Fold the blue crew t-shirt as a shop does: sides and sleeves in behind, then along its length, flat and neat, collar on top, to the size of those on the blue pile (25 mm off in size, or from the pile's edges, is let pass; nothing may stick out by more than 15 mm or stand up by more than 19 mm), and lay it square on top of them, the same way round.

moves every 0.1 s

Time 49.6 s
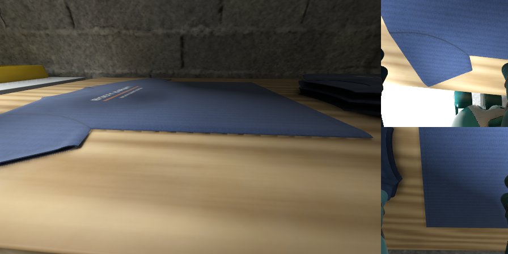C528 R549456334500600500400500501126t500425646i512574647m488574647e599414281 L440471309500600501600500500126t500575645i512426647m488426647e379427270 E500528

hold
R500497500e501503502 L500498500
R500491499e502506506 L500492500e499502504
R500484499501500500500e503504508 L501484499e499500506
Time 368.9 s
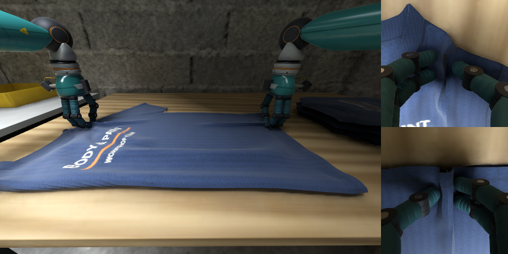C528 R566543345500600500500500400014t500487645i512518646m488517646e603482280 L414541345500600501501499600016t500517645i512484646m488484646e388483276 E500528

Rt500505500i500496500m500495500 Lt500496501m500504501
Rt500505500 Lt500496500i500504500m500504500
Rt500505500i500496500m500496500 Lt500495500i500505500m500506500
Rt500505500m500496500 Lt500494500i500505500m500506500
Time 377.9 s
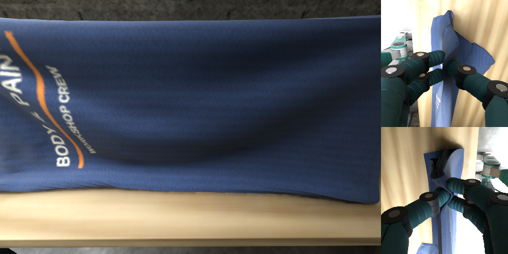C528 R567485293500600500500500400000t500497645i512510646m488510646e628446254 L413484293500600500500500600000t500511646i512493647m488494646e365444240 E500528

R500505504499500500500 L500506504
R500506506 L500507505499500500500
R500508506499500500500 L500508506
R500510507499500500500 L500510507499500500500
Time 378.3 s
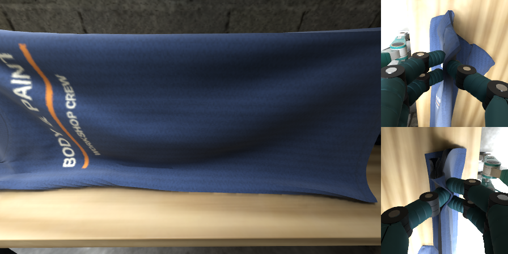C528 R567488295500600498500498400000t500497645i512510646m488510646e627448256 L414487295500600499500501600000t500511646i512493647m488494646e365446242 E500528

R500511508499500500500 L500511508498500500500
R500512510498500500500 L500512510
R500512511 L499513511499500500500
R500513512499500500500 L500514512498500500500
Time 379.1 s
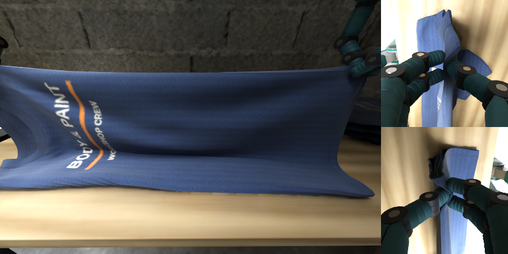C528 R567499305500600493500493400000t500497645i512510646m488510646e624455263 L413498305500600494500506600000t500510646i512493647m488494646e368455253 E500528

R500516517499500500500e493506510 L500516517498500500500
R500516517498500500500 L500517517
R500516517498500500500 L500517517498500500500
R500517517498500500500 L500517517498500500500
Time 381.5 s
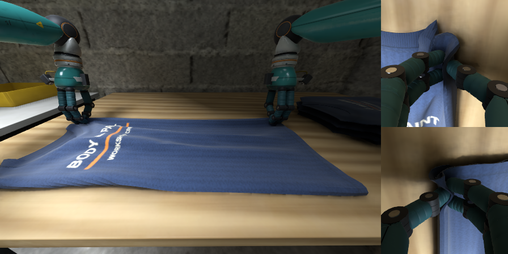C528 R567538341500598479500479402000t500497645i512510646m488510646e597476286 L414537341500598479500521598000t500510646i512493647m488494646e394478282 E500528

L500502503
R500501501 L500501501
hold
R500500500
hold
Rt500521487 Lt500475486i500520490
R500500502501500500500t500512492i500490495m500489494 L500501503501500500500t500484491i500511493m500510494
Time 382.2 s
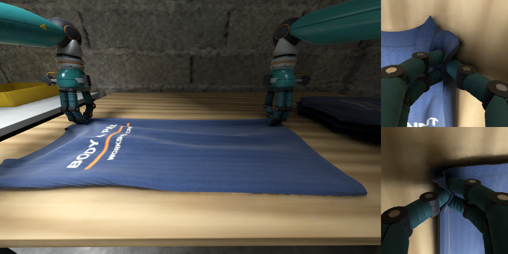C528 R567539342500598479500479402000t500497645i512510646m488510646e596476286 L414538343500598479500521598000t500510646i512493647m488494646e395478283 E500528

R500501505502500500500t500492499i500504499m500503499 L500501505502500500500t500501497i500495498m500494499
R500501506503500500500t500479501i500514501m500514500 L500501506503500500500t500514499i500484499m500483500
R499501506503500500500t500476501i500516501m500516501 L499501507503500500500t500517500i500482500m500481500
R500501506503500500500t500480501i500513501m500514501 L499501507503500500500t500516502i500484501m500484501
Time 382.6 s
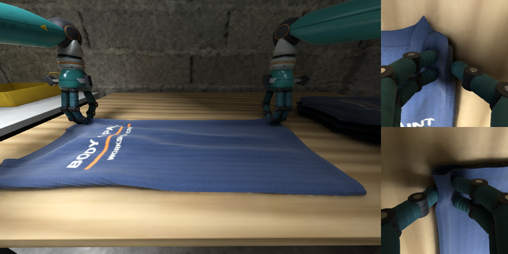C528 R567540345500599483500483401021t500481645i512519646m488519646e596476286 L413538345500599483500517599021t500520645i512482646m488482646e395478283 E500528

R500501506503500500500t500492500i500506500m500506500 L500500506503500500500t500507501i500493501m500493501
R500500506503500500500t500499500 L500500506503500500500t500501500
R500501506503500500500m500499500 L500501506503500500500t500499500
R499501505503500500500 L501501506503500500500i500501500m500501500
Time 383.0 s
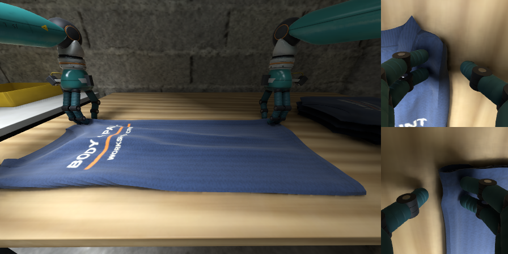C528 R567540347500599487500487401035t500473645i512525646m488525646e596476286 L413539348500599487500513599035t500526645i512474647m488475647e396478283 E500528

R500501505503500500500 L500501506503500500500
R500501506503500500500 L500501507504500500500
R500501506503500500500 L500501507504500500500
R500501506503500500500 L500501506503500500500
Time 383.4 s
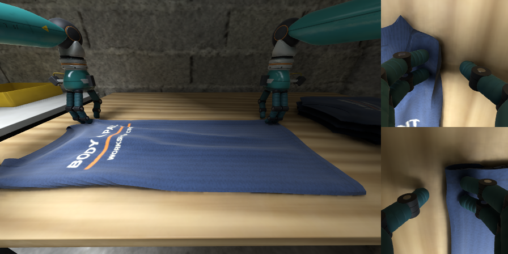C528 R567540350500600491500491400034t500474645i512525646m488525647e596477286 L414539351500600492500508600034t500526645i512475647m488475647e396478283 E500528

R500501505503500500500e502496499 L500501506502500500500
R500501503 L500500504502500500500
R500499501501500500500 L500500501
R500500500
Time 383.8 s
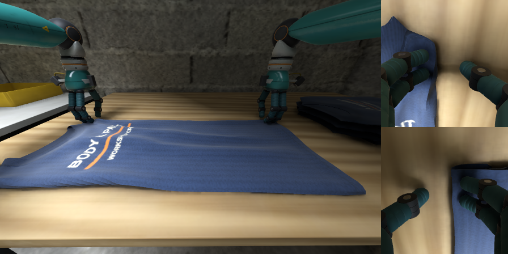C528 R567541351500600494500494400034t500474645i512525646m488525647e596476286 L414539353500600495500505600034t500526645i512475647m488475647e396478283 E500528

hold
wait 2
L500499500
L501496500
R500501500 L502492500501500500500
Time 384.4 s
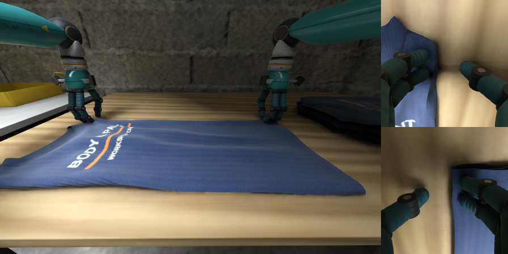C528 R567541351500600495500495400034t500474645i512525646m488525647e596476286 L414539352500600495500505600034t500526645i512475647m488475647e396478283 E500528

R500501500501500500500 L502490500502500500500
R500501500 L503488500503500500500
R500501500501500500500 L505487500503500499500
R500501500501500500500 L508489500503500499500
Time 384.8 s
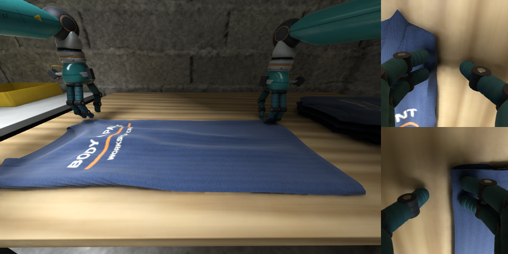C528 R567541352500600496500496400034t500474645i512525646m488525647e597476286 L415534353500600499500501600034t500526645i512475647m488475647e393476282 E500528

R500502500502500500500 L510493499503500500500
L514495500
R500502500i500499500 L518495500502500500500
R500502501501500500500 L524494500503500500500
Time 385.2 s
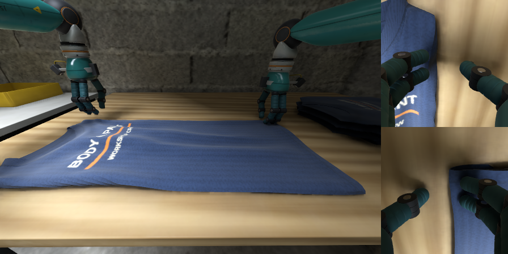C528 R567542352500600498500498400034t500474645i512525646m488525647e598476285 L421531352500600503500497600034t500526645i512475647m488475647e393475282 E500528

L528494500503500500500
R500502500501500500500 L533494501503500500500
R500503500501500500500 L537495501503500500500
L541496500503500500500
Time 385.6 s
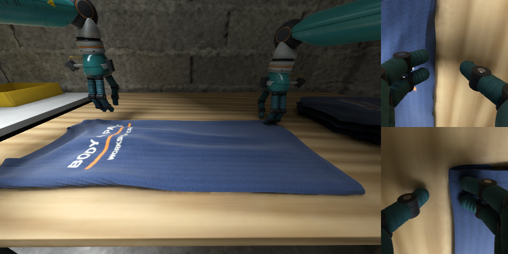C528 R567542352500600499500499400034t500474645i512525646m488525647e598476285 L433528353500600507500493600034t500526645i512475647m488475647e397475285 E500528

R500503500501500500500i500499501 L544497500503500500500
L547497500503501500500
L548497500504500500500
L548497500504500500500
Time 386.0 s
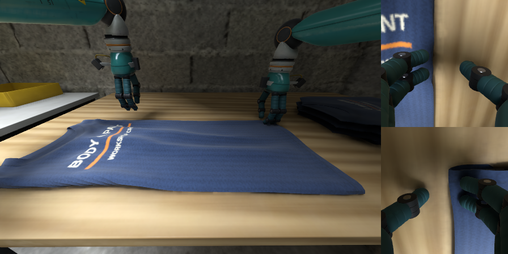C528 R567542352500600500500500400034t500474645i512525647m488525646e599476285 L455527352500599513500487599034t500526645i512475647m488475647e406476290 E500528

L547499500503500500500
L546500501503500500500
L545500501503500500500
L546500500503500499500
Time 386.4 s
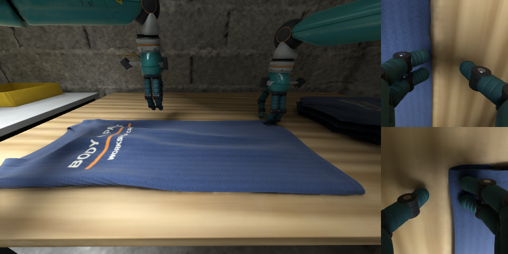C528 R567542352500600499500499400034t500474645i512525647m488525646e599476285 L475527353499598517500483598034t500526645i512475647m488475647e419477294 E500528

L548501500503500499500
Ri500499500 L549501501503500500500
L548502500
L546503500502501500500
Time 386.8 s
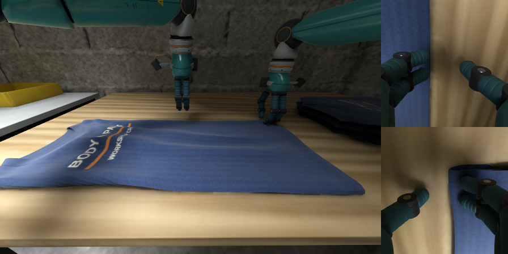C528 R567542352500600499500499400034t500474645i512525647m488525646e599476285 L496527352500598520500480598034t500526645i512475647m488475647e436477297 E500528

L543503500503500500500
L539504500503500500500
L534504501
L528505500502500500500
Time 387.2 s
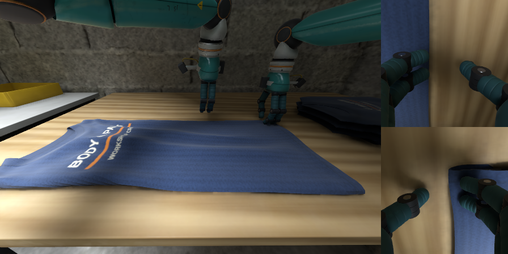C528 R567542352500600499500499400034t500474645i512525647m488525646e599476285 L511529352500597523500477597034t500526645i512475647m488475647e453476296 E500528

L524504500
L519505500502500500500
L514506501
Rm500501500 L510509501
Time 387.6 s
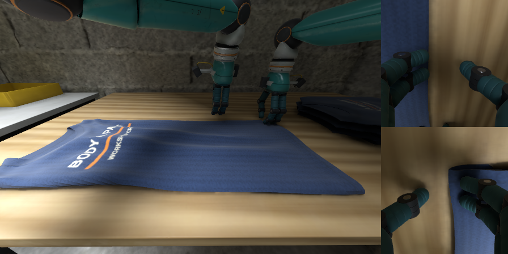C528 R567542352500600499500499400034t500474645i512525647m488525646e599476285 L522531352500597526500474597034t500526645i512475647m488475647e461476294 E500528

Rm500501501 L507512501
L505515500
L503515500
L501511501
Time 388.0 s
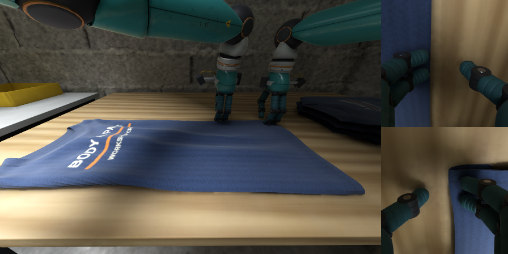C528 R567542352500600500500500400034t500474645i512525647m488525647e599476285 L524537352500597526500474597034t500526645i512475647m488475647e465478293 E500528

L501507500
L501504500
hold
hold
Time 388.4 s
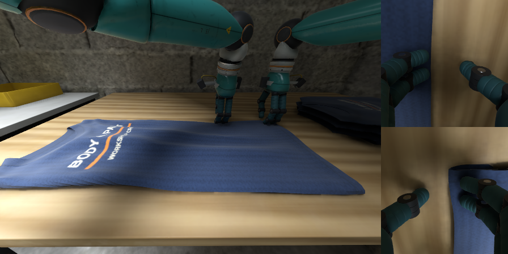C528 R567542352500600500500500400034t500474645i512525647m488525647e599476285 L524539352500597526500474597034t500526645i512475647m488475647e466479292 E500528

hold
L497500501
L493501500
L488502499
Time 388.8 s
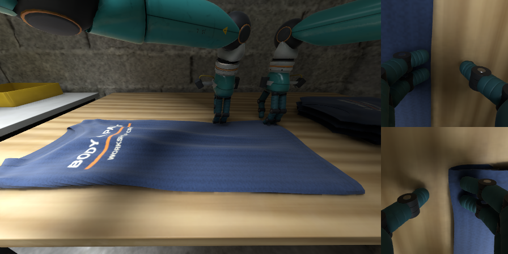C528 R567542352500600500500500400034t500474645i512525647m488525647e599476285 L522539352500597526500474597034t500526645i512475647m488475647e464479293 E500528

L484502499
L479501500
Rm500501500 L475501499
Rm500500499 L473501499
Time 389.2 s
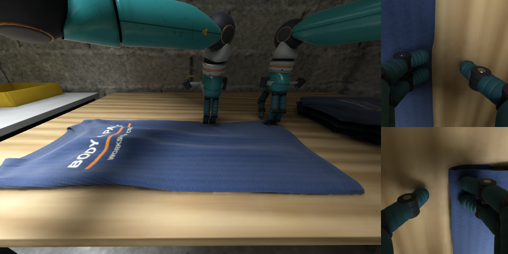C528 R567542352500600500500500400034t500474645i512525647m488525647e599476285 L514539352500597526500474597034t500526645i512475647m488475647e453481295 E500528

L471501500
L471500500
Rm500500501 L471501500
L472501501
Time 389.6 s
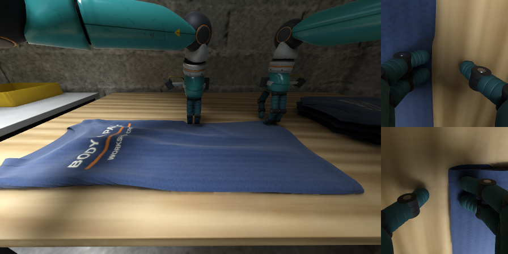C528 R567542352500600500500500400034t500474645i512525647m488525646e599476285 L502539352500596526500474596033t500526645i512475647m488476647e440482296 E500528

L474500502
L478500501
L482500501
L487501501
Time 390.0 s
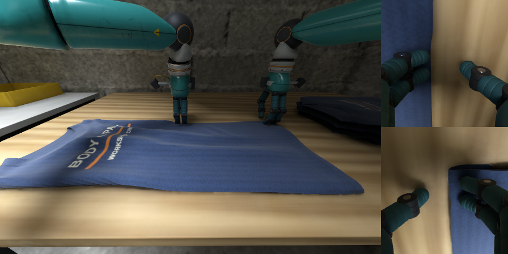C528 R567542352500600500500500400034t500474645i512525647m488525647e599476285 L491539352500596526500474596033t500526645i512475647m488476647e431482295 E500528

L491501501
Rm500501500
hold
hold
L498500501
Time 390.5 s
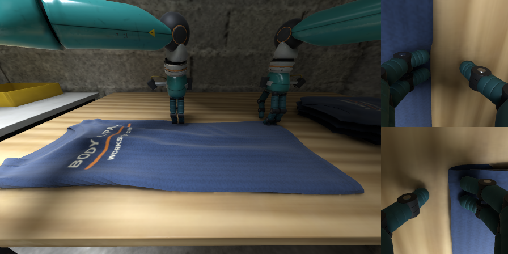C528 R567542352500600500500500400034t500474645i512525647m488525646e599476285 L489539352500597526500474597033t500526645i512475647m488476647e429482295 E500528

L495500501
L490501500
L487501500
Ri500498500 L483500500
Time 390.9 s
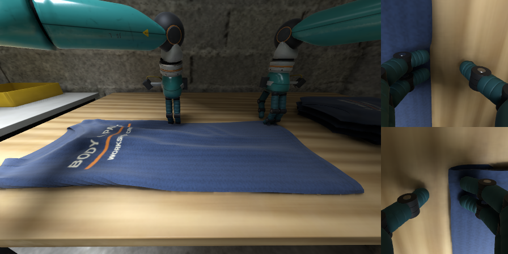C528 R567542352500600500500500400034t500474645i512525647m488525646e599476285 L486539352500596526500474596033t500526645i512475647m488476647e425482294 E500528

Rm500500501 L479500501
L475501501
L472501501
L470500500
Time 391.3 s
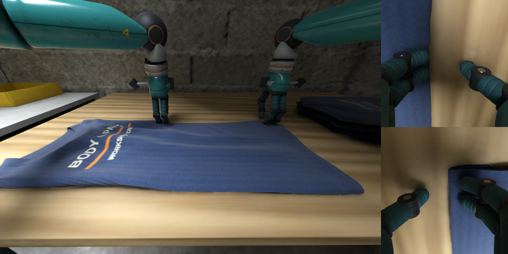C528 R567542352500600500500500400034t500474645i512525647m488525647e599476285 L475539352500596526500474596033t500526645i512475647m488476647e416482292 E500528

Ri500499500 L468500500499500499500
L466500500
Rm500501500 L465501501
L463501501
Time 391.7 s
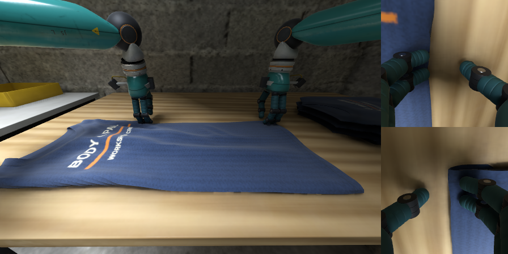C528 R567542352500600500500500400034t500474645i512525647m488525647e599476285 L460539352500597526500474597033t500526645i512475647m488476647e405481288 E500528

L463500500
L462500500
L462500500
L463501500
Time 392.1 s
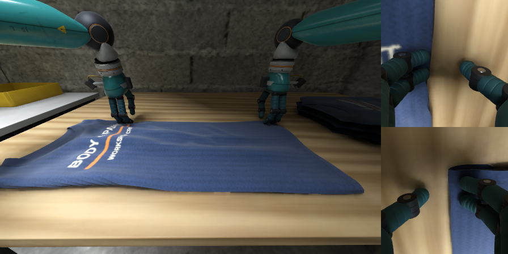C528 R567542352500600500500500400034t500474645i512525646m488525647e599476285 L446539352500597526500474597033t500526645i512475647m488476647e394480282 E500528

L464501501
L465501500
L467500500
L469500500
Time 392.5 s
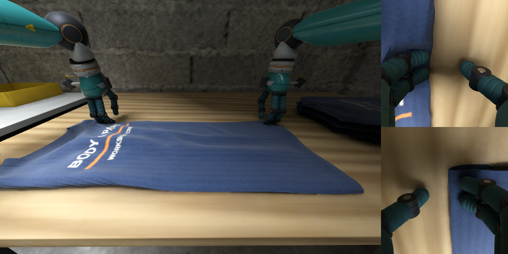C528 R567542352500600500500500400034t500474645i512525646m488525647e599476285 L429539352500597526500474597033t500526645i512475647m488476647e387478276 E500528

L471500500
L474501501
Ri500499501 L477501501
L481500500
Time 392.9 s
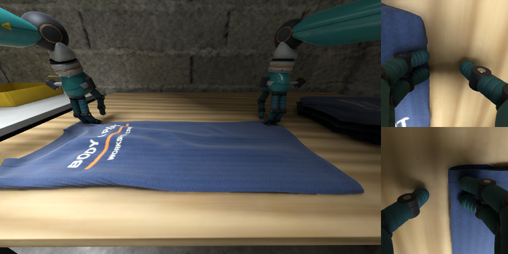C528 R567542352500600500500500400034t500474645i512525647m488525646e599476285 L418539352500597526500474597033t500526645i512476647m488476647e382476272 E500528

L485500500i500499500
L490501500
Ri500499500m500501501 L493501500
hold
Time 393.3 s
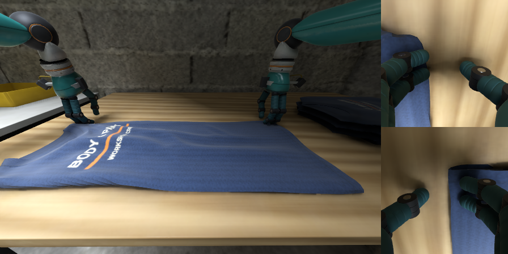C528 R567542352500600500500500400034t500474645i512525647m488525647e599476285 L413539352500597526500474597033t500526645i512475647m488476647e380476271 E500528

L499500501
hold
hold
L501501500
Rm500501500
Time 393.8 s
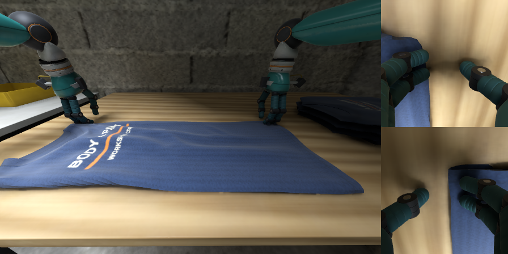C528 R567542352500600500500500400034t500474645i512525647m488525647e599476285 L412539352500597526500474597034t500526645i512475647m488476647e380476271 E500528

L500502500
L500503500
L500503500
Lm500499500
L500503500
Ri500499499
hold
Lm500498500
